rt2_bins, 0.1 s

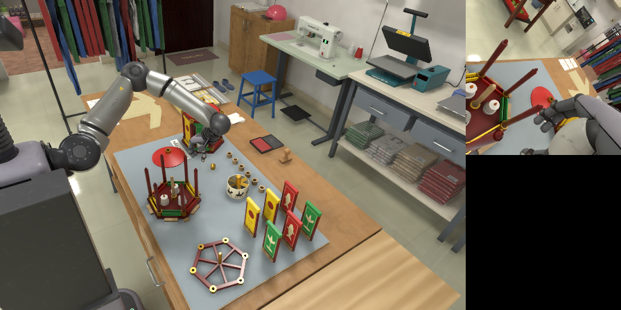R 80 -529 220, -3 -1 -100, 96 29 -3, 32, tips 12 17 105, 20 61 106, 5 62 105, -8 34 55. Base. Camera -695 -153 931, 64 -44 -63, -53 -85 5

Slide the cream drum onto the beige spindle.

0 121 108 121 127 127 108 153 128 128 128 128 128 128 128 128 128 128 128 128 128 128 128
